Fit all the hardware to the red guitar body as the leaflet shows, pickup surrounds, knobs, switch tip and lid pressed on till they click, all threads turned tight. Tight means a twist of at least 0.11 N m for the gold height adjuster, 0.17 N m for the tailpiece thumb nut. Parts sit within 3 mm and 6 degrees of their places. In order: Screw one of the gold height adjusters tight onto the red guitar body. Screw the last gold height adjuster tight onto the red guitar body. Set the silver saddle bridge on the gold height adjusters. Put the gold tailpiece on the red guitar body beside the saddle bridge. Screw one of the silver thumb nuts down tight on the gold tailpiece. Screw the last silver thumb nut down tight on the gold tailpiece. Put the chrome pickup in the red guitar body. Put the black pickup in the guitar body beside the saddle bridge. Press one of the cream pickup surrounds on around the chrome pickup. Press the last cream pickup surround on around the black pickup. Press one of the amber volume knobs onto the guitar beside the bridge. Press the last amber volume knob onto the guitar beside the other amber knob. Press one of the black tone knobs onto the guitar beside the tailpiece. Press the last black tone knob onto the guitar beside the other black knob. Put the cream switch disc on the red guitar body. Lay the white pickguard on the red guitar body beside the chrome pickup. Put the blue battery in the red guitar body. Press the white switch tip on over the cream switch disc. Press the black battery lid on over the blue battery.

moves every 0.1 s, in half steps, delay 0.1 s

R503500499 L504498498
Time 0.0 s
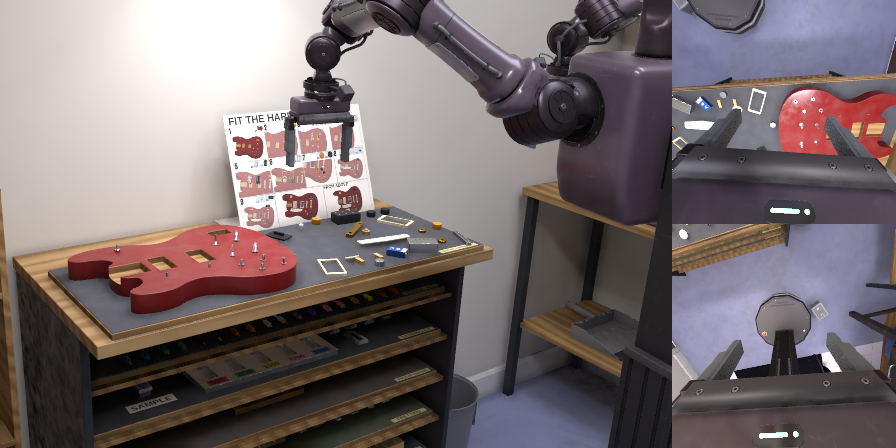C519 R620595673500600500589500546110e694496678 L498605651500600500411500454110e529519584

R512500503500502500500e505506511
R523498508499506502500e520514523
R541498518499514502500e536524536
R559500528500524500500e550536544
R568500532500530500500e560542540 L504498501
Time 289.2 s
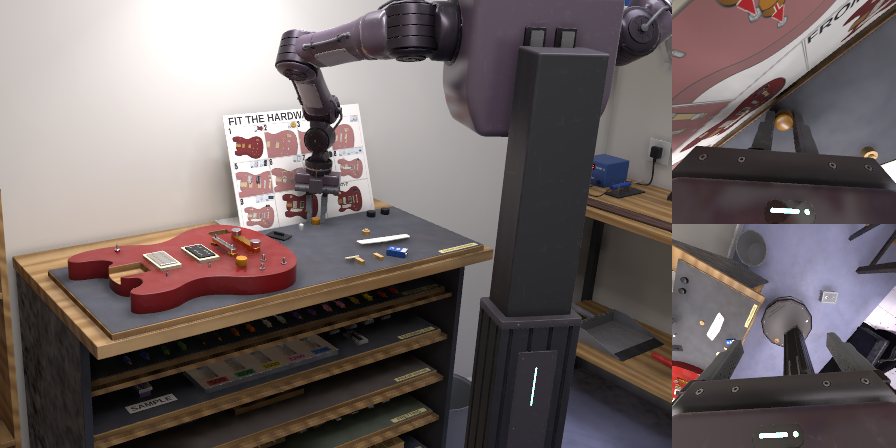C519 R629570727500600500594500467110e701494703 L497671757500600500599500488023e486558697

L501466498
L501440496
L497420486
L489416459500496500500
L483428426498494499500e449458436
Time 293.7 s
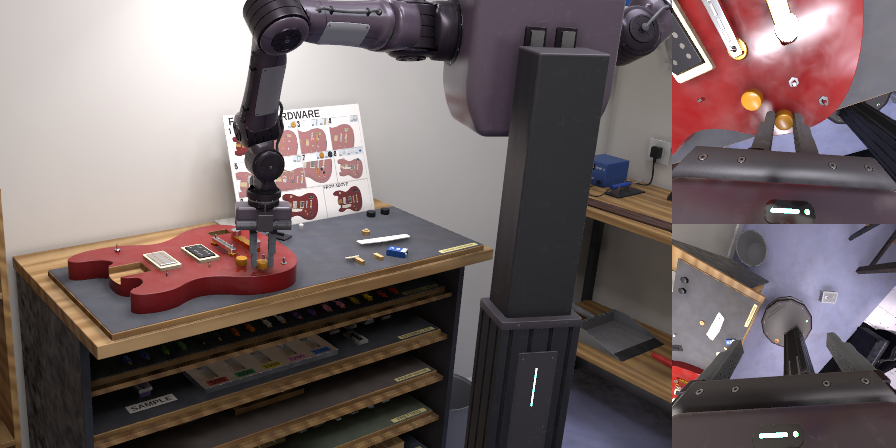C519 R629570727500600500594500467110e701493703 L471660650500600500599500517023e479532604

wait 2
L503504499
L503508499
L503510499
L501514498
L501514498
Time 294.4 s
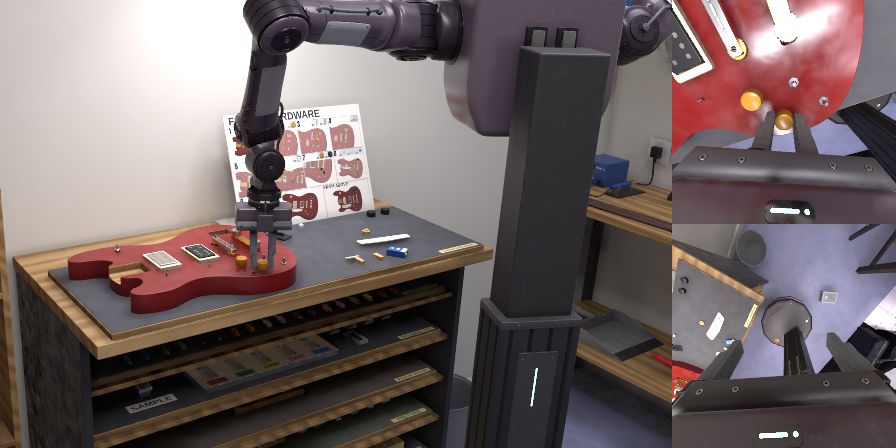C519 R629570727500600500594500467110e701493704 L471660650500600500598501517023e478532604

L501512498
L501508498
L501504498
L501500498
L501496498
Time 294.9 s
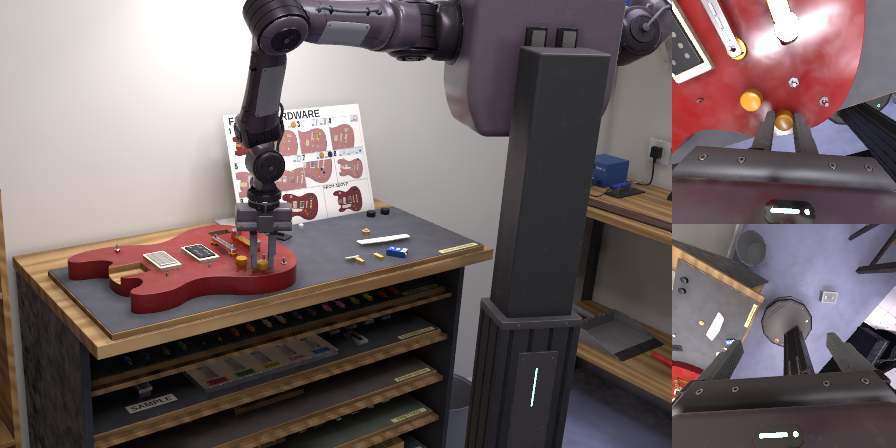C519 R629570727500600500594500467110e701493703 L471661650500600500598500517023e478532604

hold
hold
L504498498
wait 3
L503498499500500500510
L504498498500500500509
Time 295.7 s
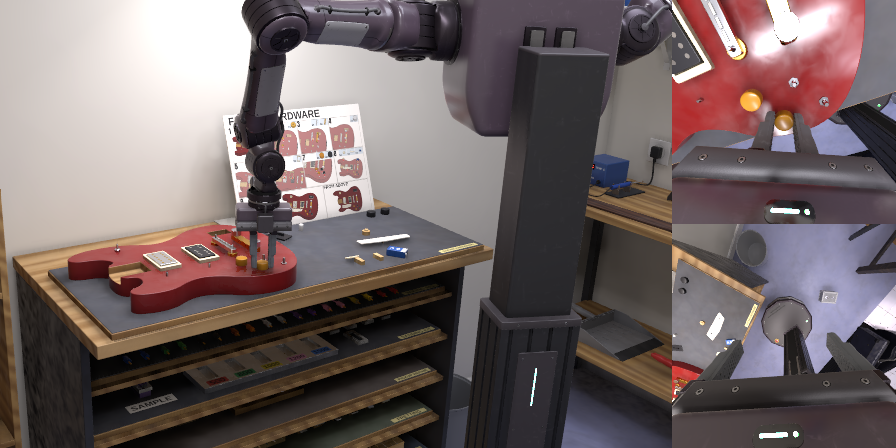C519 R629570727500600500594500467110e701493703 L471661650499600500598501518023e478531604

hold
hold
L501498498
hold
hold
hold
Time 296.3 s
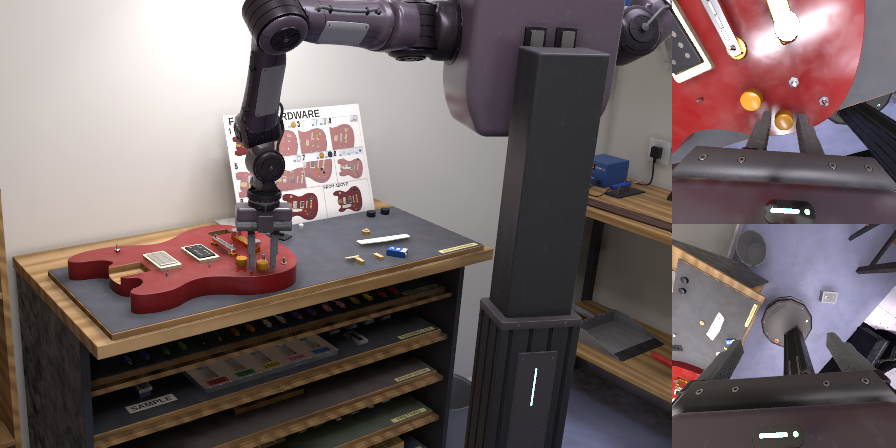C519 R629570727500600500594500467110e701493703 L471660650500600500598500517032e478531604

L503482499501500498500
L505466503501500498503
L516456526
L529456553e496508507
L541472579
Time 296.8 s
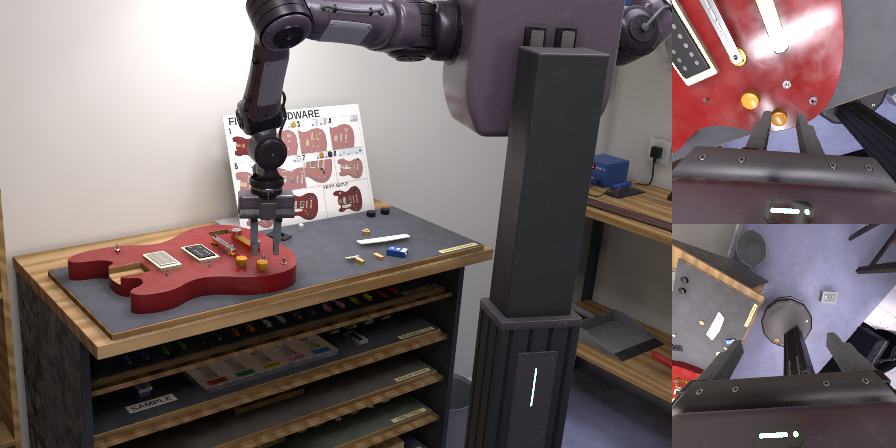C519 R629570727500600500594500467110e701494703 L474652656500600500598500517035e480530603

L549490596500498500500
L552498605
L552500605
L553498604500498500500
L552498601
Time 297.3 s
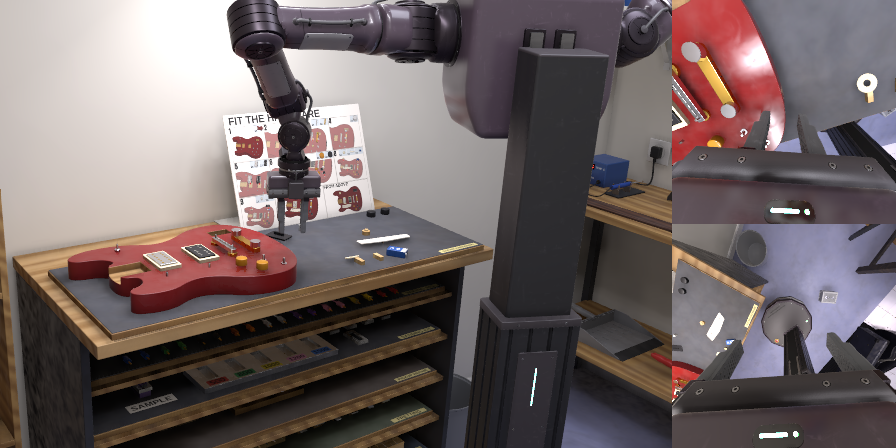C519 R629570727500600500594500467110e701494703 L488651684500600500598500519035e467539627

L554498602e476522624
L555498600500498500500e487516629
L554498602e498514627
L550498604502498501500e512512624
L552498601e523510619
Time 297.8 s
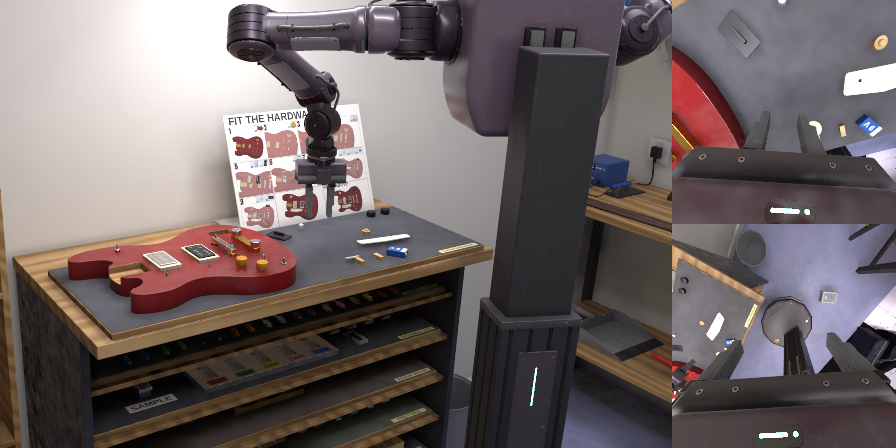C519 R629570727500600500594500467110e701494703 L502651713500600500598500521035e465543661

L552498601500498500500
L552498601
L554498602503498499500
L552498601
L552498601500498500500
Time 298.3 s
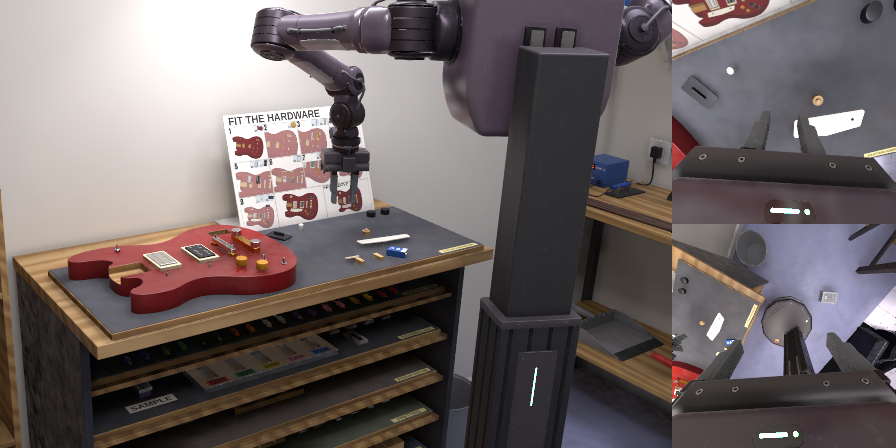C519 R629570727500600500594500467110e701494703 L516651742500600500597499522035e477547689

L552500601500498500500
L551502600
L551510600502498501500
L549522596
L539540575
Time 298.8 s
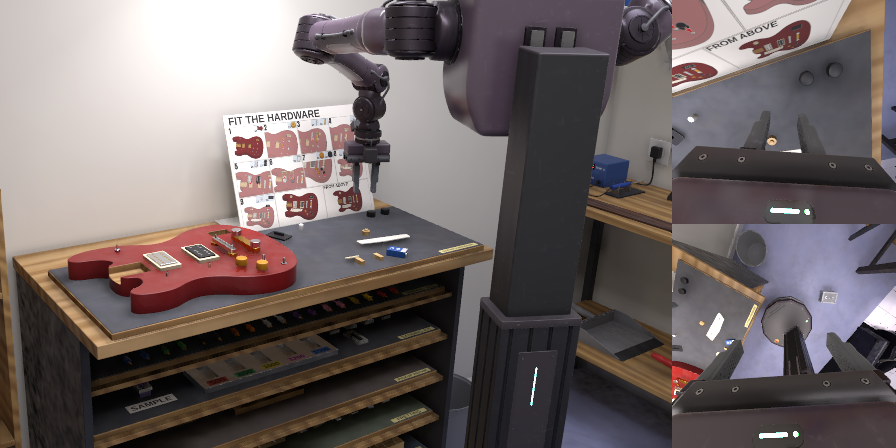C519 R629570727500600500594500467110e701494703 L530654770500600500597500524035e500552711

L526554551
L511548527503500499500
L499536504
L494518494
L496504495
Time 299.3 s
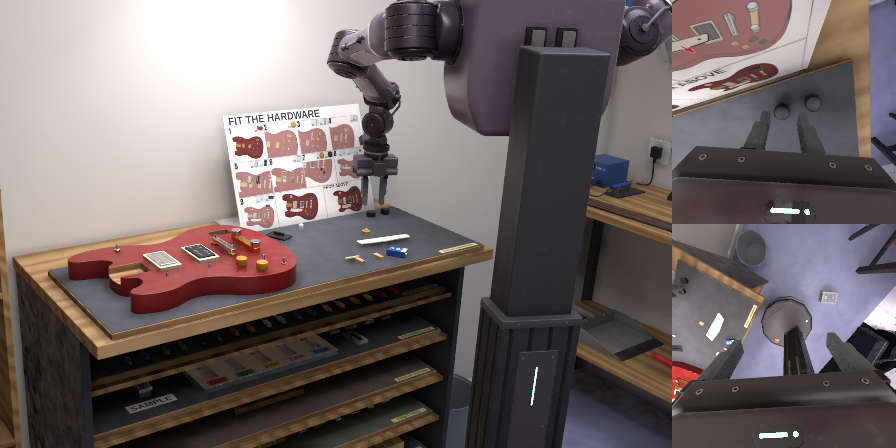C519 R629570727500600500594500467110e701494703 L534665777501600500597499524035e513559716

hold
hold
hold
hold
L499498494
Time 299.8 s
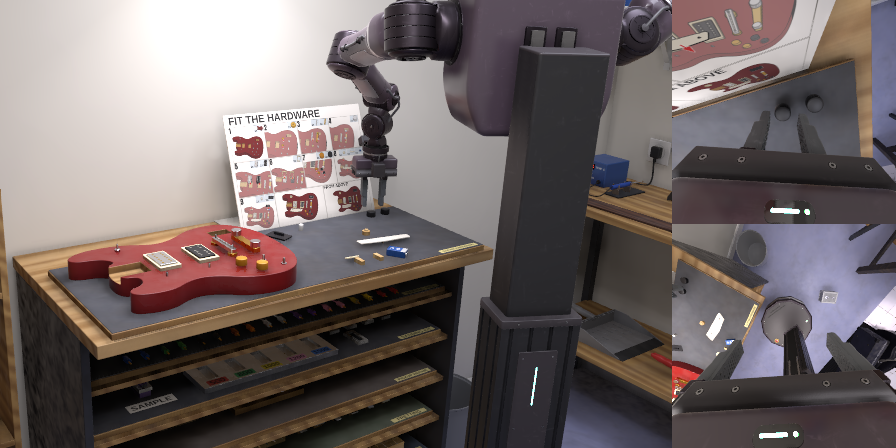C519 R630570727500600500594500467110e701494703 L534665778500600501597499524035e513559715

L497498493
hold
hold
hold
L499512497
L498526496499500502500
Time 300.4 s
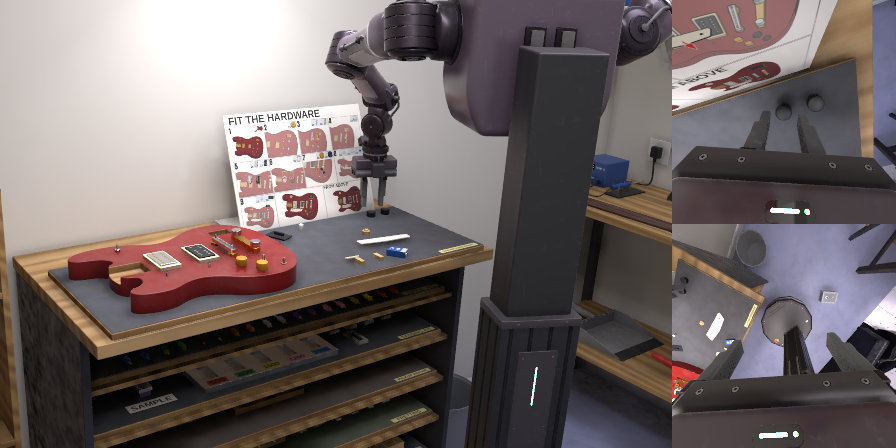C519 R629570727500600500594500467110e701494703 L534665777501600501597499524035e513560715

L499528494
L499520497
L498512496
L498502496
hold
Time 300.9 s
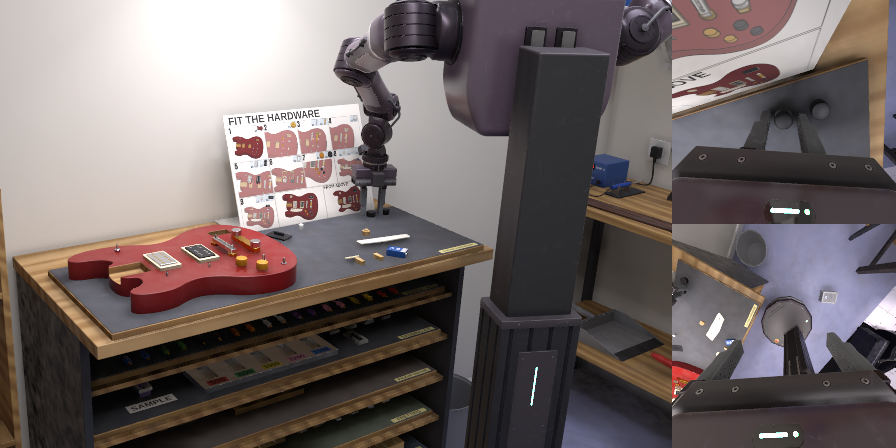C519 R630570727500600500594500467110e701494703 L534672777500600500597500524035e517563716

L499496497500500500465
hold
hold
hold
hold
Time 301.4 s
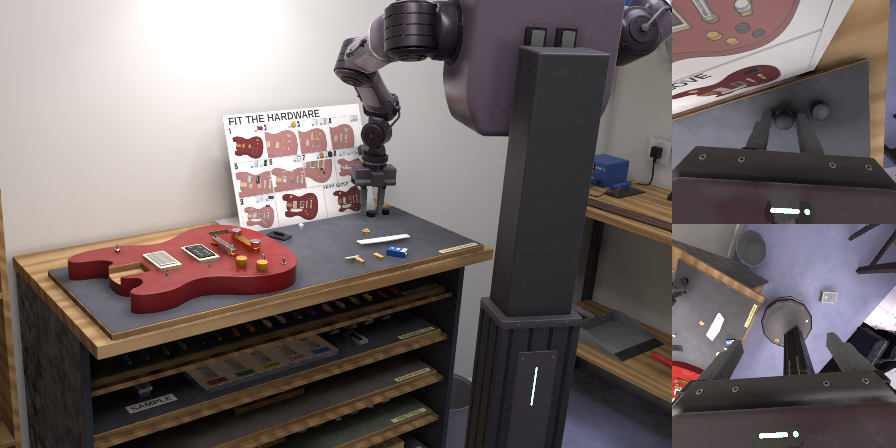C519 R630570727500600500594500467110e701494703 L534671777500600500597500524024e517563716

hold
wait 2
L499482497
L498462496
L494434491501498498500e460456502
L490416479e442446492
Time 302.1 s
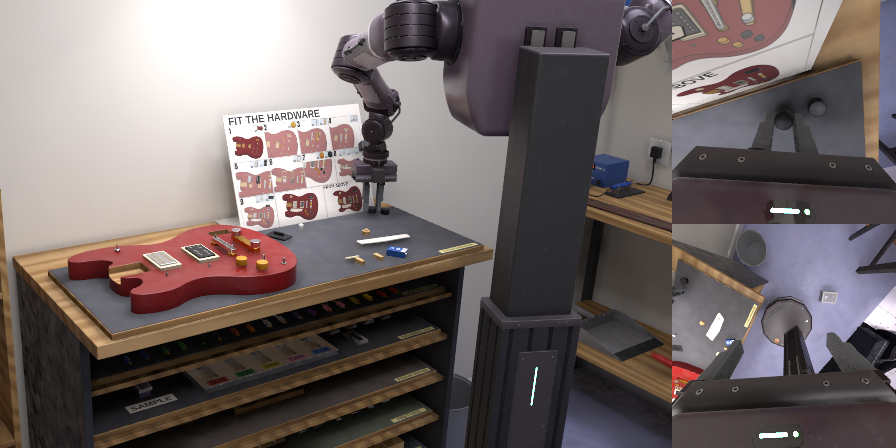C519 R630570727499600500594500467110e701494703 L534666777500600500597500524023e511557715

L475416452
L458432423498498499500
L447458404
L442482393498498499500
L441496388497496501500
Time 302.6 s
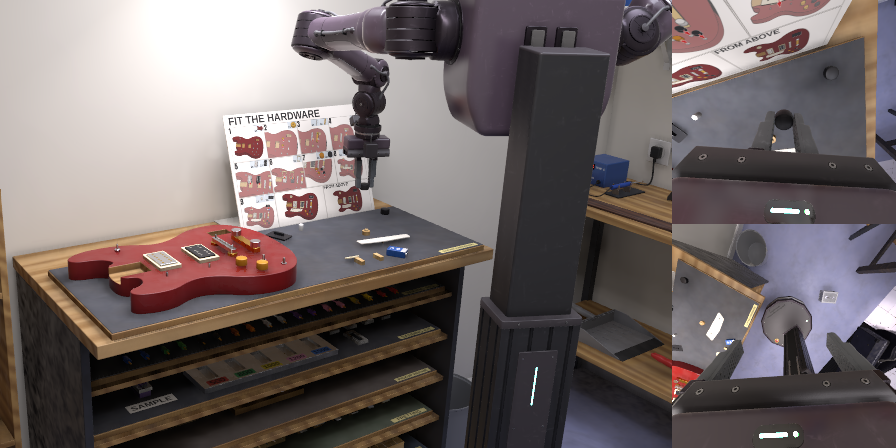C519 R629570727499600500594500467110e701494703 L522648757501600501597499526023e485547700

L441500390
L443500391500498500500
L443500391500496500500
L444500390
L443500389
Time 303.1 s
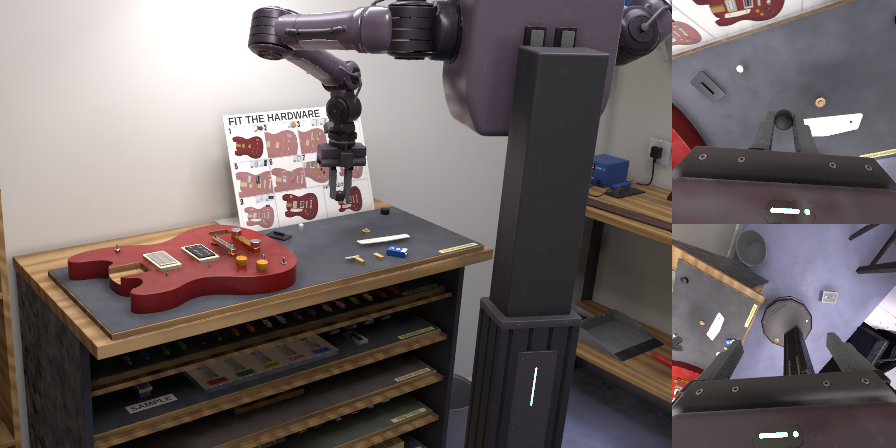C519 R629570727500600500594500467110e701494703 L508648730500600501596500529023e468545673

L443500391500498500500
L444498394500496500500
L443498391
L444500390498496499500
L445500393
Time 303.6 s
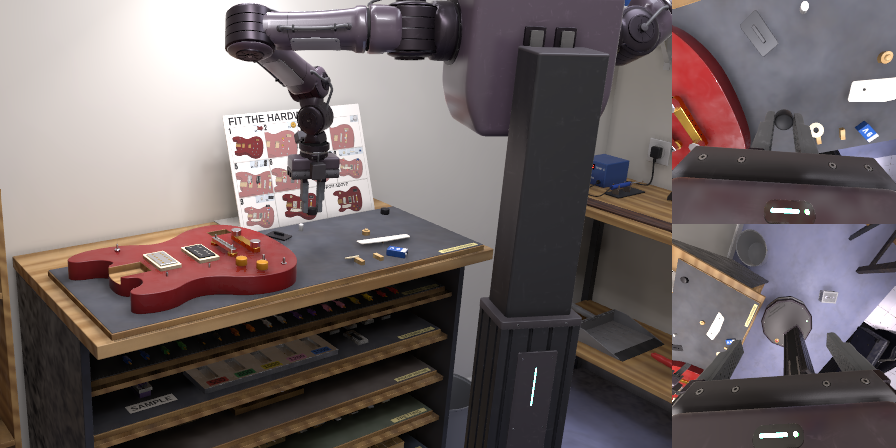C519 R629570727500600500594500467110e701494703 L492648700500600500595500531023e464540639

Re498500503 L444500394500498500500e526482383
L445498393499496502500
L448500395
L450510403500498500500
L457520418
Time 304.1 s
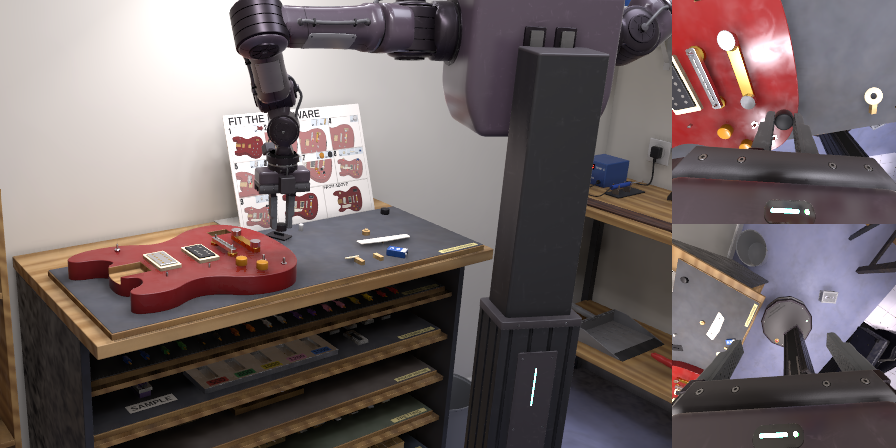C519 R629570727500600500594500467110e701494703 L476649671500600500594500534023e474534610

L474526449e514498476
L490528476e501506498
L497518493
hold
hold
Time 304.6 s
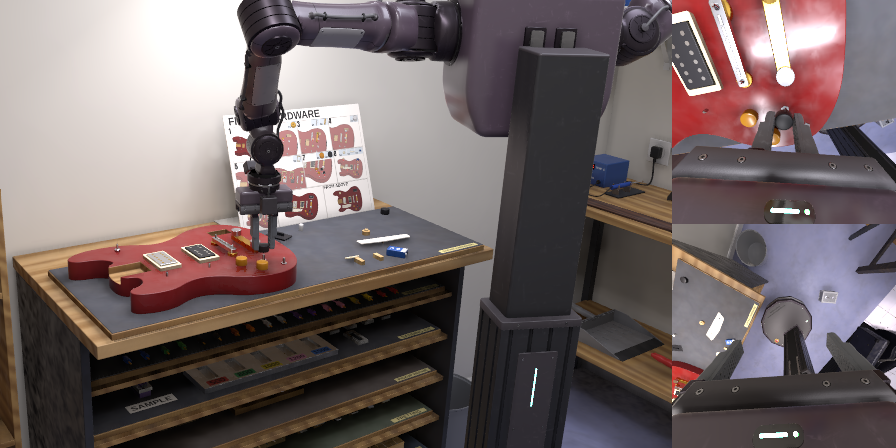C519 R629570727500600500594500467110e701494703 L471655662501600500594499534023e476534608

hold
L502498497
hold
L502498501
L503498502
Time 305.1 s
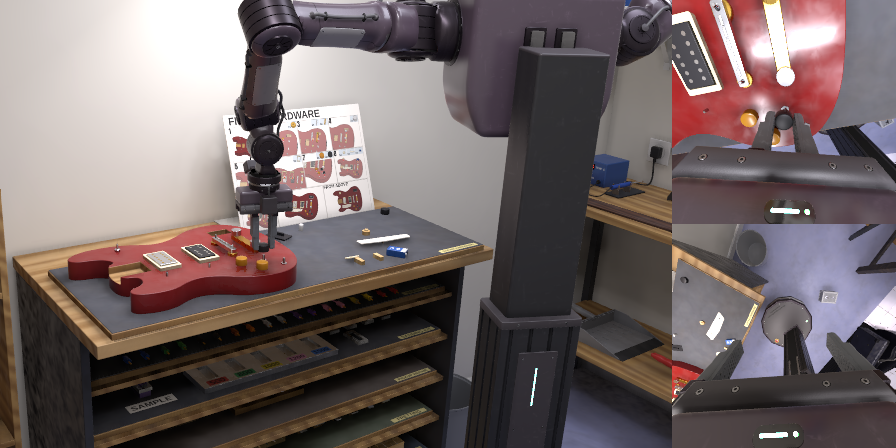C519 R629570727500600500594500467110e701494703 L471655661501600500594499534023e476533608

hold
hold
hold
L504500498
L504502498
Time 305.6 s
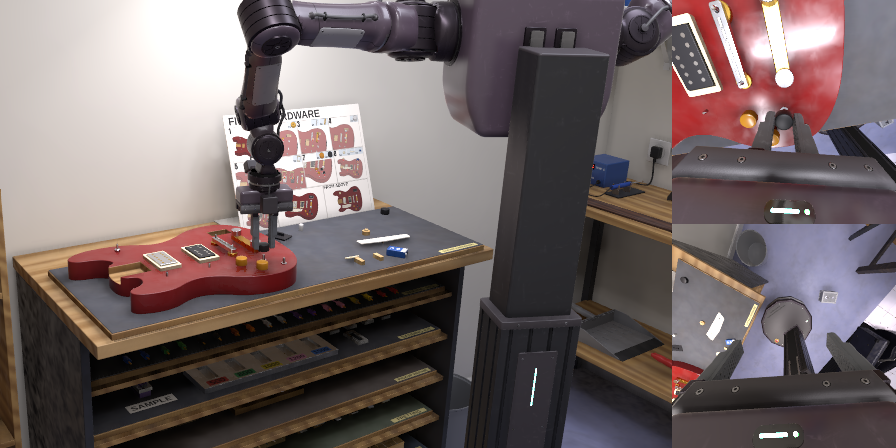C519 R629570727500600500594500467110e701494703 L471655662501600500594499534023e476534608

L503504499501500503500
L503506499
L503508499
L501510498
L501510498
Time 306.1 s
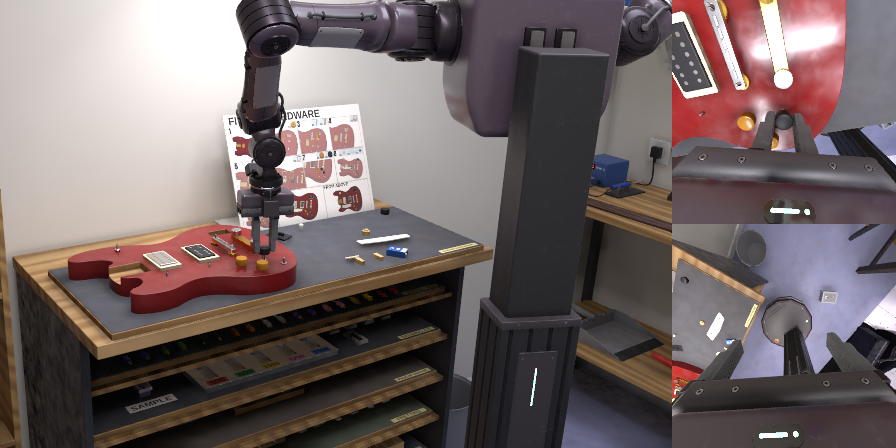C519 R629570727500600500594500467110e701494703 L471657662499600500594500534023e475534610

L501510498
L501508498
L503508499
L504508498
hold
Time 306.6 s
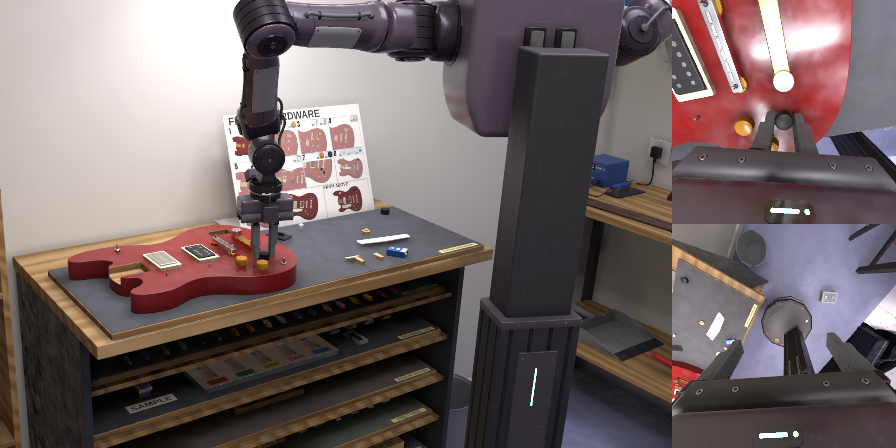C519 R629570727500600500594500467110e701494703 L471660662499600500594501534023e473534612

L501498498
hold
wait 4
L504504498
L504508498
L504510498
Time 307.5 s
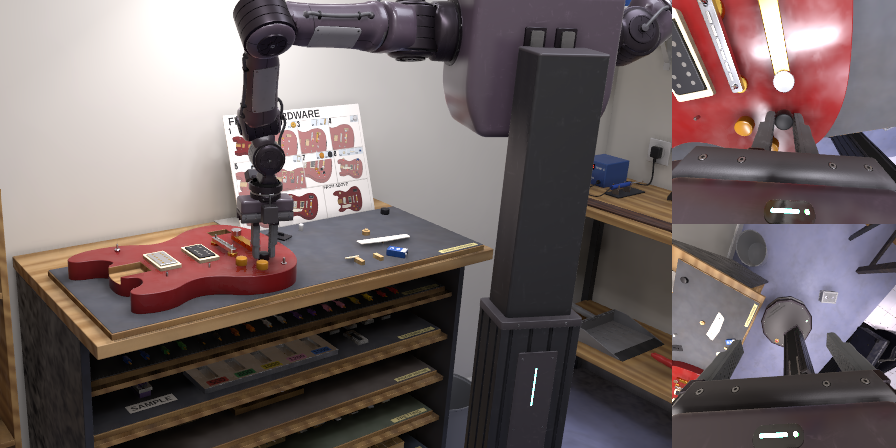C519 R629570727500600500594500467110e701494703 L471660662499600500594501534023e473534612

L502514497
L502514497
hold
L502508497
L502504497
L504500498
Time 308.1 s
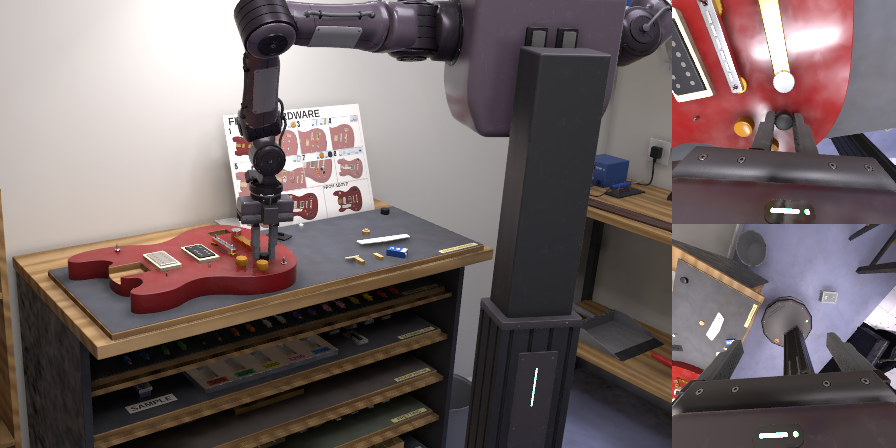C519 R629570727500600500594500467110e701494703 L471660662499600500594501534023e473535612

L504496498
hold
hold
hold
L504496498500500500510
L504496498500500500509
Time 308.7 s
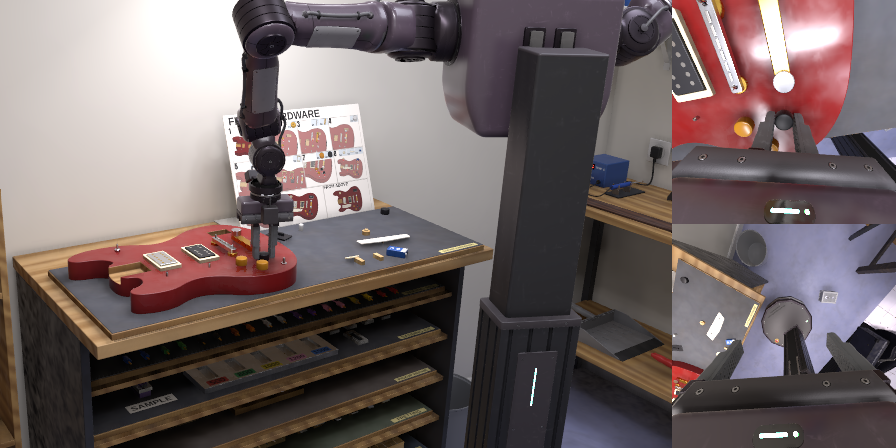C519 R629570727500600500594500467110e701494703 L471660662499600500594501534023e473534612

hold
hold
hold
hold
hold
hold
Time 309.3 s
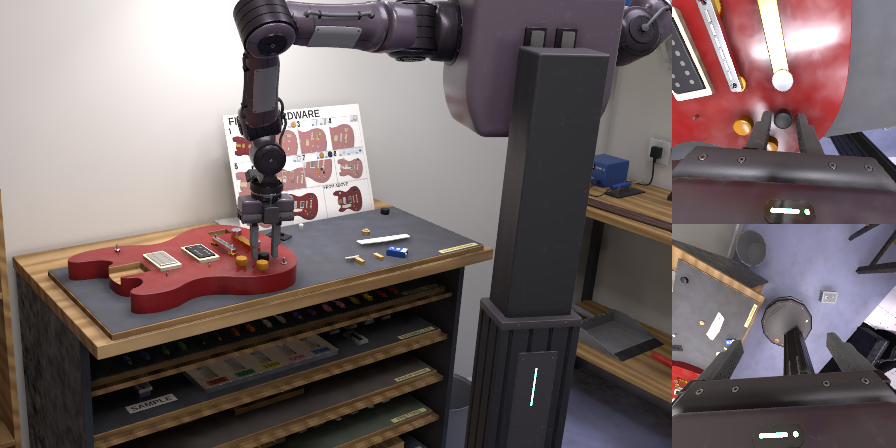C519 R629570727500600500594500467110e701494703 L471660662499600500594501534032e473534612

L501482498499500497500
L505466503499500497506
L519458525
L535460552
L548474579
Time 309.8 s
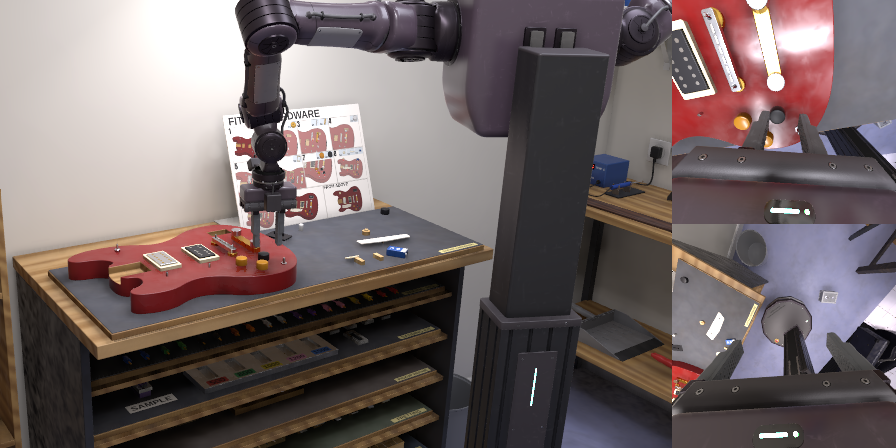C519 R629570727500600500594500467110e701494703 L475652668501600500594499534038e474534611

L556492596
L560498601
L561498599
L560498596
L561498595
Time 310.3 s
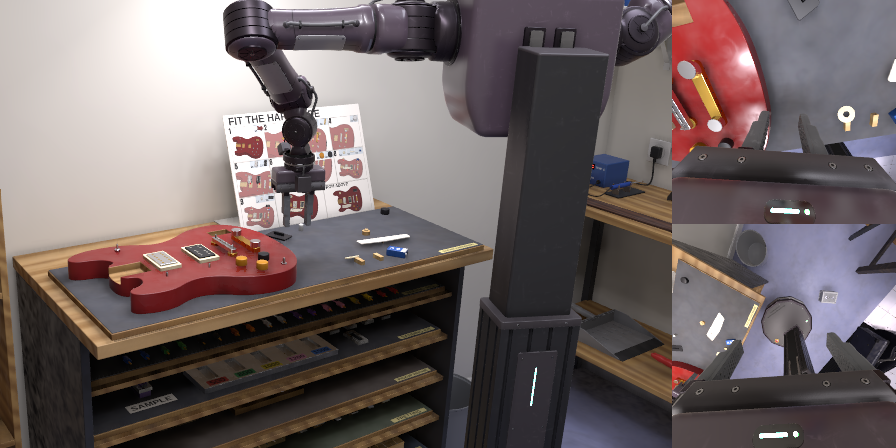C519 R629570727500600500594500467110e701494703 L490651695501600500594500534038e464541638

L562498598e497516629
L562498598
L559496598
L562498598
L559498598
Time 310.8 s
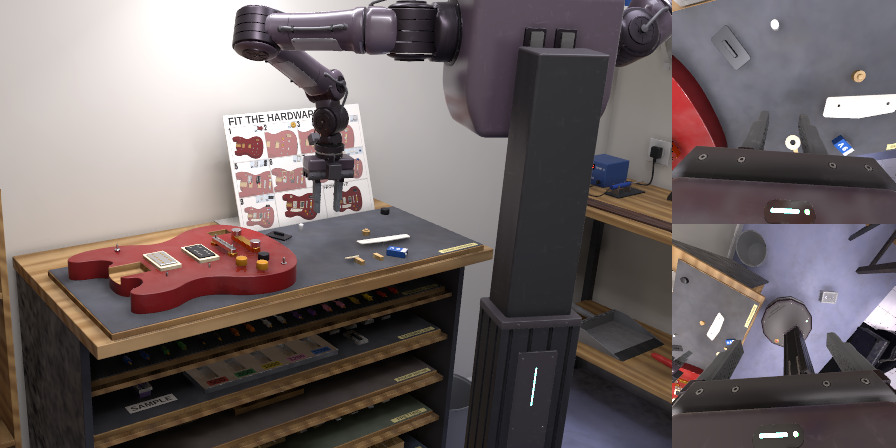C519 R629570727500600500594500467110e701494703 L509651725501600500594500534038e468545672

L560498596
L560498596
L560498596
L560498596
L560498596
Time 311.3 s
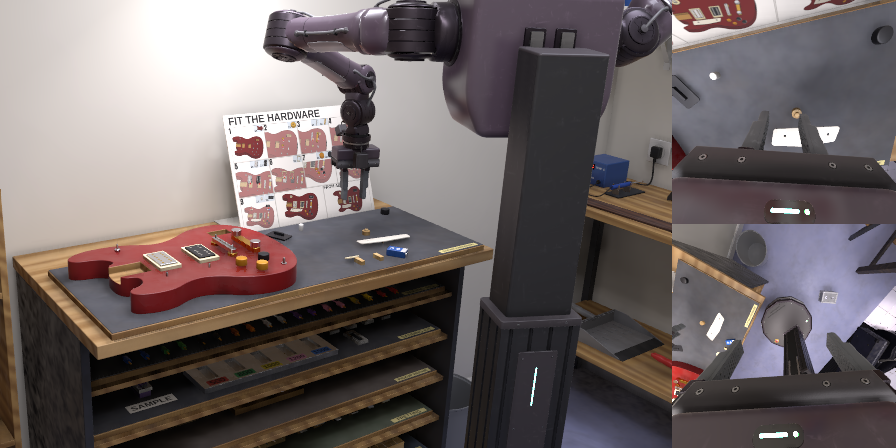C519 R629570727500600500594500467110e701494703 L523651750501600499594500534038e483549698

L559500598
L558504597
L557512594
L555522590e628514560
L543540572e633524546
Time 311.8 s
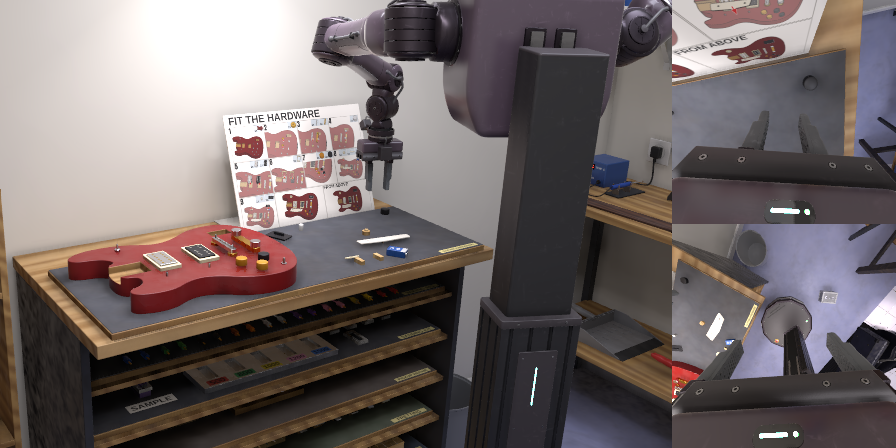C519 R629570727500600500594500467110e701494703 L539654777501600499594500534038e512552717

L528552551502500501500e629542524
L513548523e598546506
L501532506
L493518496
hold
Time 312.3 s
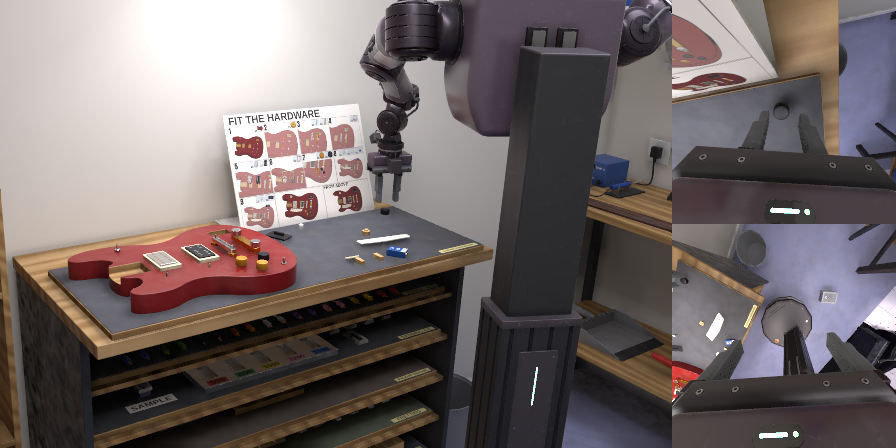C519 R630570727500600500594500467110e701494703 L544665785500600499594500535038e532561719

hold
hold
hold
hold
L496498492
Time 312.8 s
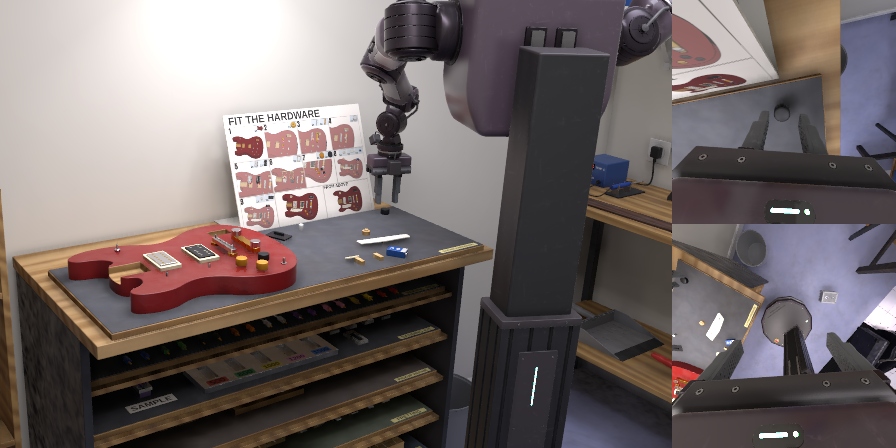C519 R630570727499600500594500467110e701494703 L544665785500600499594500534038e532561719

L494496491
L495496489
hold
hold
hold
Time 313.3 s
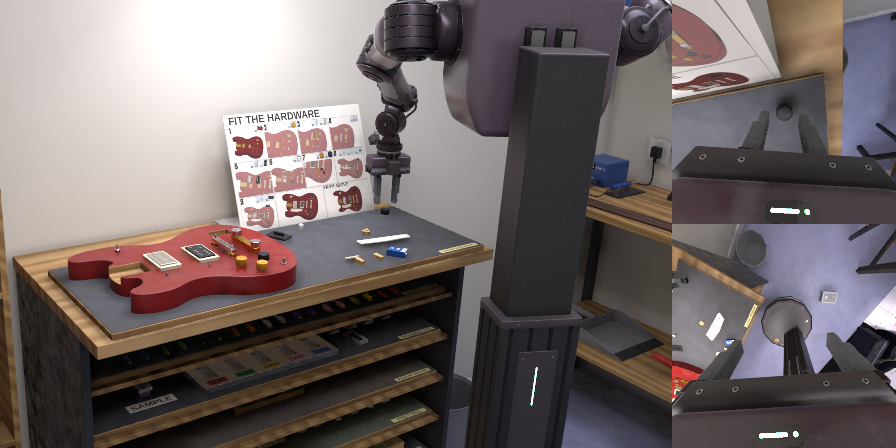C519 R629570727500600500594500467110e701494703 L543665784500600499594500534038e530560719

L499512494
L499526494502502501500
L500528493
L497520493
L499508494
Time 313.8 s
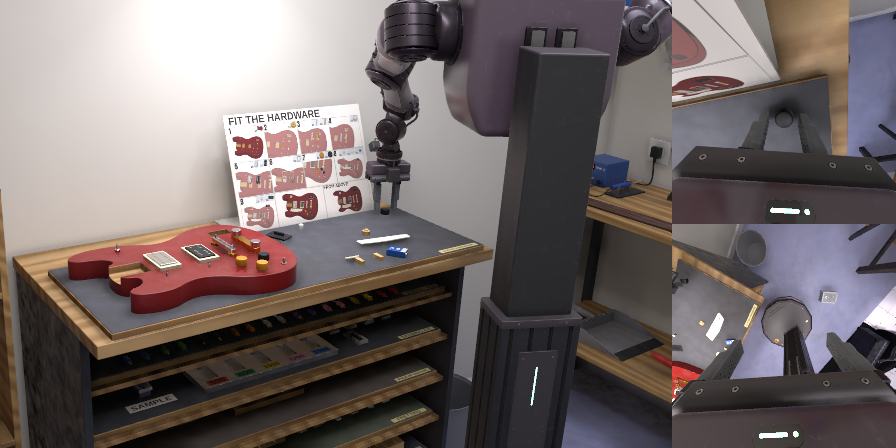C519 R630570727499600500594500467110e701494703 L543671784500600500594500534038e537565718

hold
hold
L496498492500498500462
hold
L498496492501500498500
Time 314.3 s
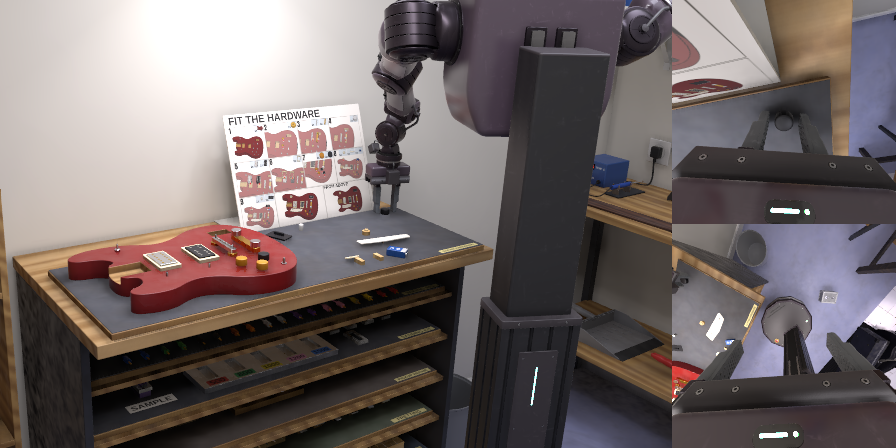C519 R629570727500600500594500467110e701494703 L543672785500600500594500534038e540567718

hold
L497496493
hold
hold
hold
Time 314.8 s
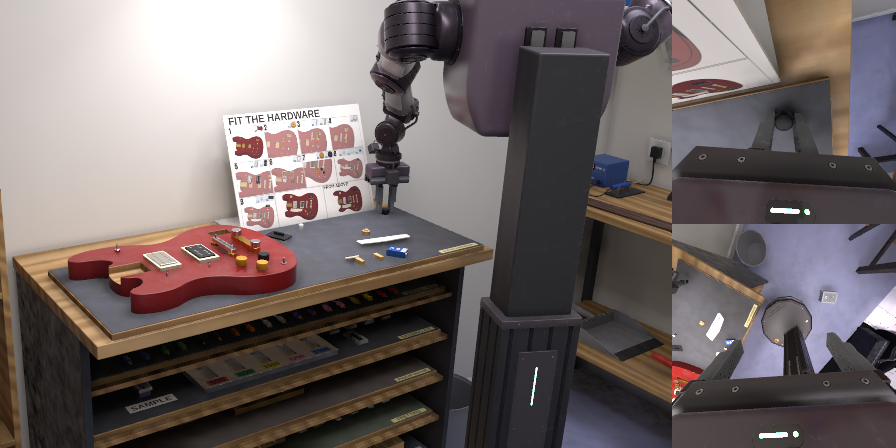C519 R630570727499600500594500467110e701494703 L543672785500600500594500534023e538566718

hold
hold
L500496490
hold
hold
hold
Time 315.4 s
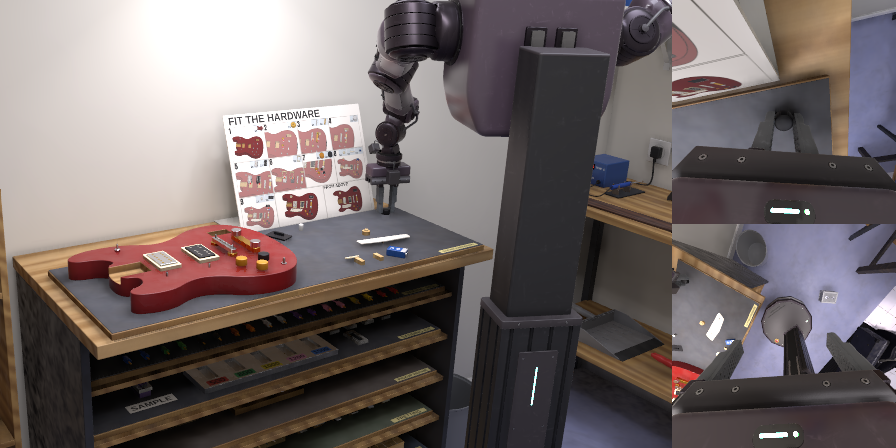C519 R630570727500600500594500467110e701494703 L544672784500600500594500534023e537566718

L496482492
L497464491499500502500
L495436489
L493418481
L480420458e396462485
